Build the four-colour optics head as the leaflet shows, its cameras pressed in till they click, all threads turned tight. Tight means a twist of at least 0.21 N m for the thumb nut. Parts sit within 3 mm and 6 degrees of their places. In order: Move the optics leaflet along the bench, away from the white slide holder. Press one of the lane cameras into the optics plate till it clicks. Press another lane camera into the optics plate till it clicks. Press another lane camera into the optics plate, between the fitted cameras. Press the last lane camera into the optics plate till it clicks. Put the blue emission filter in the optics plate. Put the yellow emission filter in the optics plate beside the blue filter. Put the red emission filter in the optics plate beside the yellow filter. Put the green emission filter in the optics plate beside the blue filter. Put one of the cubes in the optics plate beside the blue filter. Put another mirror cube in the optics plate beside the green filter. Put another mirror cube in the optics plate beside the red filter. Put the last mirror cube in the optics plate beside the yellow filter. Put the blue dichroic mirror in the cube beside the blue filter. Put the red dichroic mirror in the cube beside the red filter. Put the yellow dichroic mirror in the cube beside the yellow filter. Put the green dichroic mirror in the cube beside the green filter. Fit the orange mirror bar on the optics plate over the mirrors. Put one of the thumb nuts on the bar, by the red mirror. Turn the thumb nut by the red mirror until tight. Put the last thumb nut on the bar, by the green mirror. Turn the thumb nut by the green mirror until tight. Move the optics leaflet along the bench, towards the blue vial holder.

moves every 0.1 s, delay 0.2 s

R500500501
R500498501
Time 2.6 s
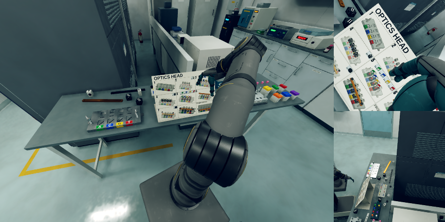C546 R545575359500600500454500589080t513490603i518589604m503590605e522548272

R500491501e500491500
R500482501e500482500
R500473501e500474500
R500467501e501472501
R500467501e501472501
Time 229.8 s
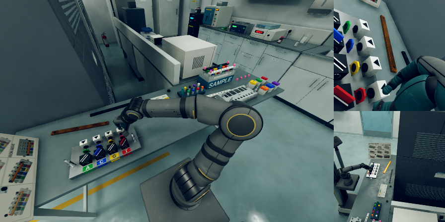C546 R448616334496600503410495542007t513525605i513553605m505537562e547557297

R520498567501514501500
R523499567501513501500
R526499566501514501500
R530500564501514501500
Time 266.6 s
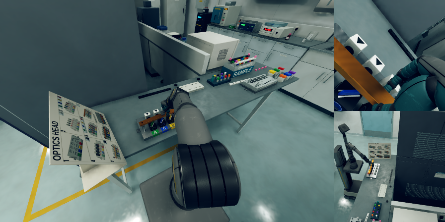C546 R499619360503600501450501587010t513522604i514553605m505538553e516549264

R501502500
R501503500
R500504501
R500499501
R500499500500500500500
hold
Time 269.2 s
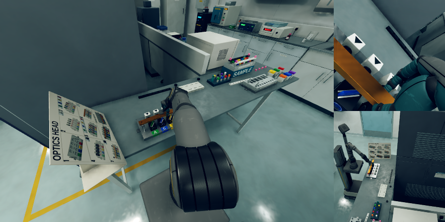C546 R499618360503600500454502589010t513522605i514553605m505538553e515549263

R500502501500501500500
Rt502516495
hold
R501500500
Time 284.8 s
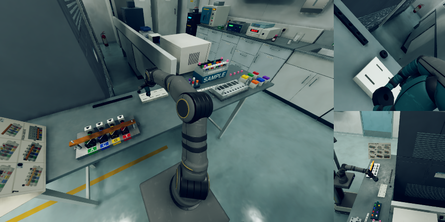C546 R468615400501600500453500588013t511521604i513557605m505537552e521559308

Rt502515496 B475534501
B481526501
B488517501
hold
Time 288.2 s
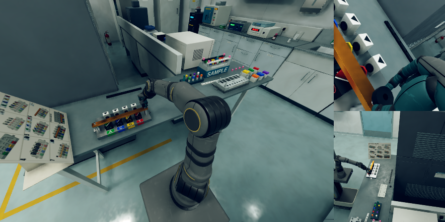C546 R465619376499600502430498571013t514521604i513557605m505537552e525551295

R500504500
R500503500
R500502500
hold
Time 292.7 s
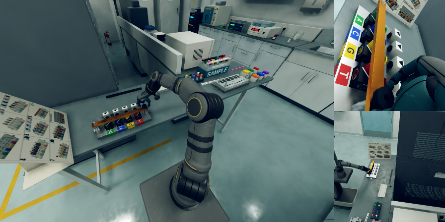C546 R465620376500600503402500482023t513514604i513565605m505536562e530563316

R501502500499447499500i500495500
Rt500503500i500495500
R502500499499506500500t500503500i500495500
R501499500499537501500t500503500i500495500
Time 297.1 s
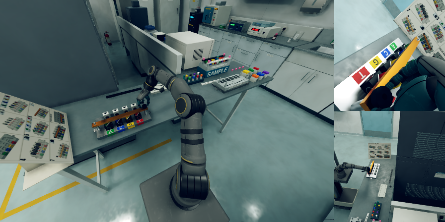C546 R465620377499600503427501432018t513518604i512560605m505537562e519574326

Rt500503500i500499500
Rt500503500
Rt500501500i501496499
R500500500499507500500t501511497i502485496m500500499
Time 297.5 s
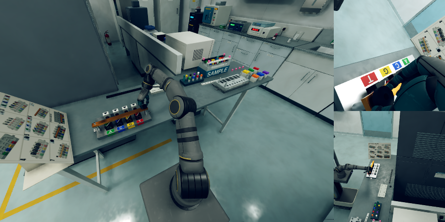C546 R465621376499600502435501424015t512520604i512559606m505537562e517577328

R500499500499527500500t502520494i504476492m500500497
R500499501500549501500t503525491i505473489
R501499500500564501500t503525491m500500497
R501499500500571502500i504475490m500500497
R501499500499573502500
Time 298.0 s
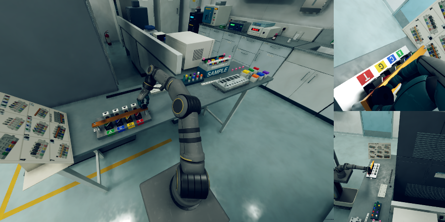C546 R465621376500600502414501449012t513521604i512555605m505537560e523567321

R501499500499573502500t503526490m500500497
R501499500500572501500
R501500500500570501500
R501500500500563501500t505525491m500500498
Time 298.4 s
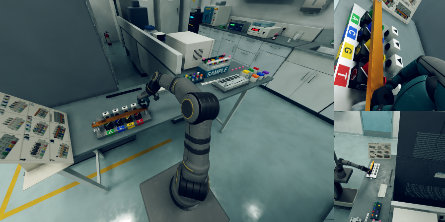C546 R465621376500600501404500528012t511522604i513556605m505537556e523554301

R501499500501557502500
R500499500501552502500e484496480
R500499500501551501500i504474489m500501498
R500499500500551501500
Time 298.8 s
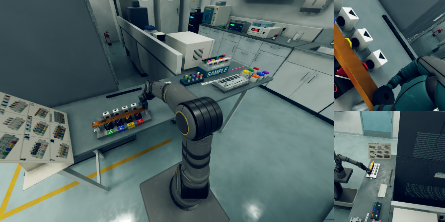C546 R465621376500600500446500584011t512522604i513556605m506537554e518550290

R500499500501555501500
R500499501501562500500
R500499501501568500500
R500499501501572500500
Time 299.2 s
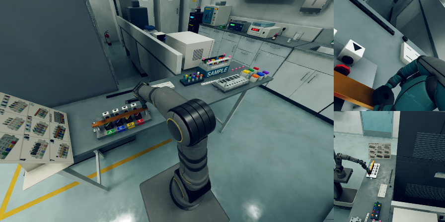C546 R465621376499600500502500600012t511522604i514556605m505538553e512551291

R500499501501573500500t504514496i501485495
R500499501500573500500t501502500i500499500
R499499500500552499500t501500500i500501500
R499499500500509499500t501500499i501502500
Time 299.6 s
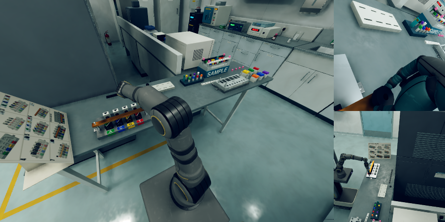C546 R466621377498600501574501567013t511521604i514556605m505538553e499559302

R500499500500467499500t501499500i500502500
R501499499500440499500t501498500i500503500
R501499499501430499500t501493500i500507500m500499503
R500500499501428499500t501493500i499507500m500500505
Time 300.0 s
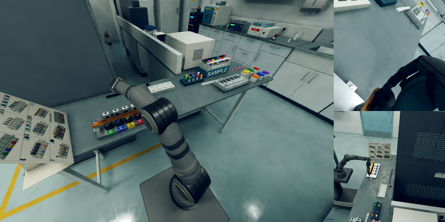C546 R465621377499600501579500561016t511519604i514559606m505538553e501558300

R501500499501430499500i499504500m500500505
R501499499501437499500t501499501m500500505
R501499500501443500500m500500504
R500498501501447500500t500502500m500499504
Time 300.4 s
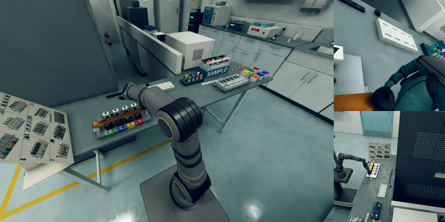C546 R465621376500600500502500600026t512512604i513565606m505538558e513551290

R501499502501450500500
R501498503501451500500m500499502
R501499503501448500500
R499498502501443501500
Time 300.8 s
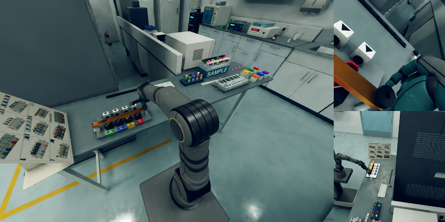C546 R466621376501600501446500584024t512514604i513565606m505537562e517550290

R498498502500436501500
R498498502500432501500e513521551
R499498502500428501500
R500499501499427501500
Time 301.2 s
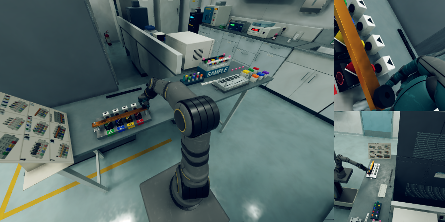C546 R465621376501600502405501531023t512514604i513565606m505536562e520554301

R501499501499427501500t500505500i499495500
R501500501499427500500
R502501500499438500500i499495500
R502501500499460499500t500504500i500494500
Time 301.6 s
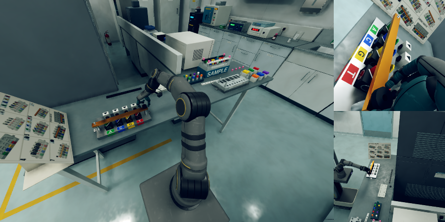C546 R465620376500600503408501460021t512516604i513563606m505536562e519567321

R502501499499491499500t500504500i500494500
R501499499499526500500i500493500
R501499500499552501500i501494498
R501499500499566501500t502514496i503485495m500500498
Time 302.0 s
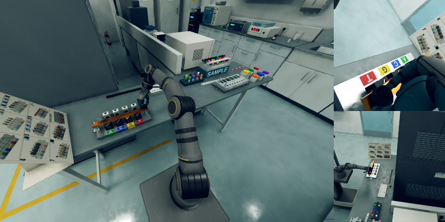C546 R465621376499600502427501431015t512520605i512558606m506536562e517573325

R501500500499571501500t503524492i504477491m500500497
R502500500500573501500t504527490i504475490
R502499500500573502500m500500497
R502499500500572502500i505475490m500500497
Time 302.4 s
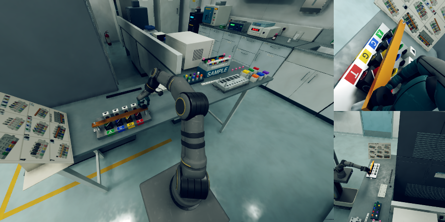C546 R465621376500600501400500491012t511521604i513555605m506536560e522558309

R501499500500569502500i504474489
R501499500500562501500t506525491m500500497
R500499500500556502500e485494473
R500499499500552502500
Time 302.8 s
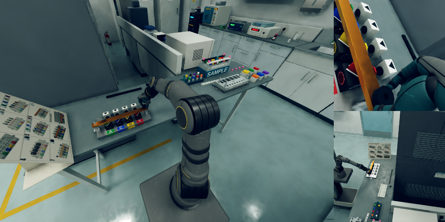C546 R466621377501600501431500572011t512522604i513556605m506536557e519551293

R499499499501551501500m500500498
R499499500501552501500
R499499500501556500500
R499499501501563500500m500501499
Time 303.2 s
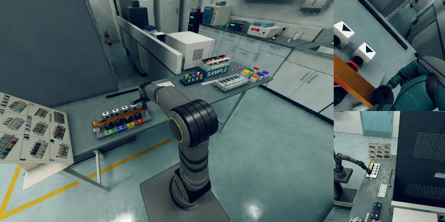C546 R465621376499600500482500598011t512523604i513556605m506536554e514550288

R499499501501569500500
R499499501501572500500t504524492i504474490m500501499
R499499501501573500500t502512497i501487496
R499499501500573500500t500501500i501501500m500499501
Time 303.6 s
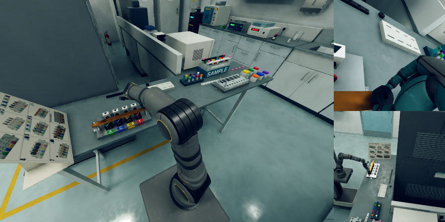C546 R465621377499600500544500590012t512522604i513556605m506537553e504554295

R499499500500559500500t501500499i501502500m500499501
R499499500500536500500t501500499i501502500
R500499499500516499500t502499500i501502500
Rt501498500i500503500
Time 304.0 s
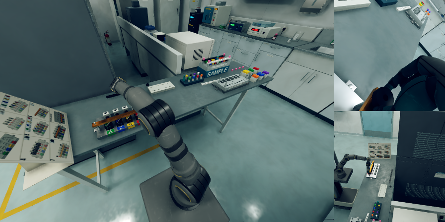C546 R465621377499600502594501535015t511520604i513558606m506537554e492565305

Rt502493501i500507500m500500503
Rt501494500i499506500m500500505
Rt500496500i499503500m500500505
R501500501500495500500t500499500m500500505
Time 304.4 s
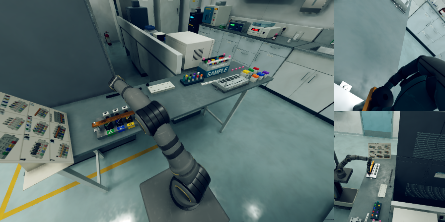C546 R465621376500600502596500527023t513515605i513564606m506536556e491566305

R501500501500475500500m500500504
R501500501500453500500
R501499500500436500500
R500499499501430499500
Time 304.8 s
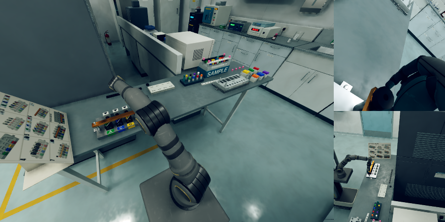C546 R465621377499600501588500548024t513514604i513565606m506536562e494562302

R500499499501428499500
R500500499501429499500
R501500499500435499500
R501499500501441500500
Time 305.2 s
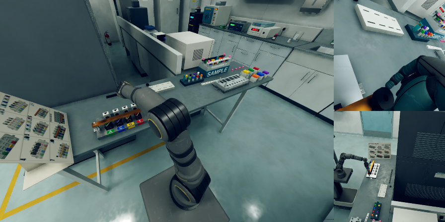C546 R465621377499600501536499593024t513514604i513565606m506536562e508552291

R501499501501446500500
R501498502501449500500
R501498503501450500500e514501510
R501498503501448500500
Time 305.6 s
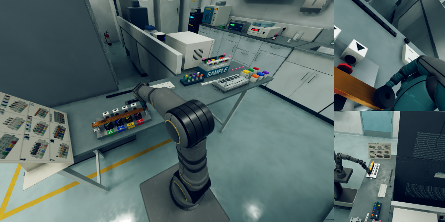C546 R465621376501600500462500592024t513514604i513565606m506536562e515550288

R501498503500443501500
R499498502500437501500
R498498502500432502500
R499498501500429502500
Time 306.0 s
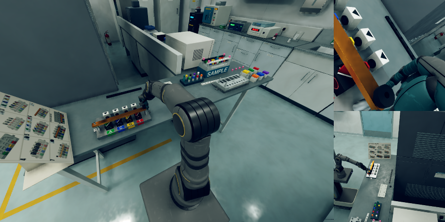C546 R466621376502600501415501552024t513514604i513565606m506536562e519552296

R500499501499428501500
R501499501499427500500t500504500i500495500
R501500501499427500500t500505500i500494500
R502500501499434500500t500505500i500494500
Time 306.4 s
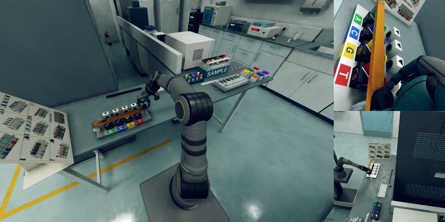C546 R465620376500600503403501474023t513514605i513564606m506536562e520561314

R502501501499456500500t500505500i500494500
R502501500499484500500t500504500i500494500
R501500499499520500500t500504500i500498500
R501499500499547500500t500506499i501492498
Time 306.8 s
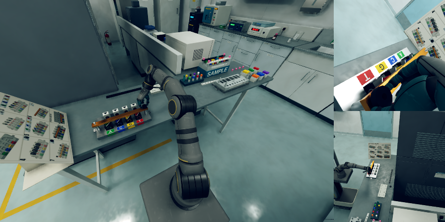C546 R465621376499600502433501426015t513519605i512558606m506536562e514575326

R501499500499564501500t501516495i503483494m500500498
R501499500499571501500t503525491i504474489m500500497
R502499500499573502500t504526490i504474489
R502499500500574502500t505526490m500500497
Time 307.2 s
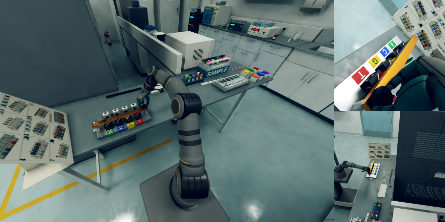C546 R465621376500600502406500466013t511521604i513555605m506536561e520562314

R502499499500574501500t508526491i499475489m500500497
R502499499500572501500t510525491
R501499499500565502500m500500497
R501499500501557502500e487493472
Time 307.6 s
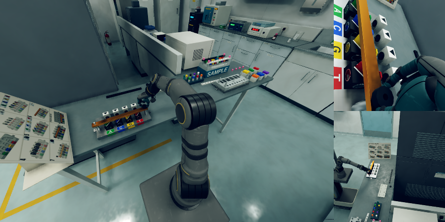C546 R465621377501600501412500547011t508522604i515555605m506536557e519552296

R500499499501552502500
R499499499500551502500m500500498
R499499500500552501500
R499498500501556501500
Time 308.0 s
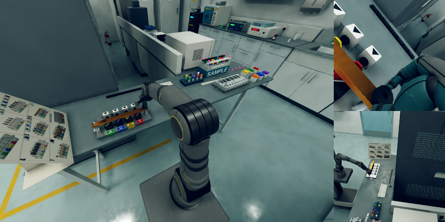C546 R465621376500600500466500594011t513522604i513556605m506536555e515550288

R499498500501563500500m500501499
R499498501501569500500
R499498501501572500500
R499498501501573500500t502513497i502486496
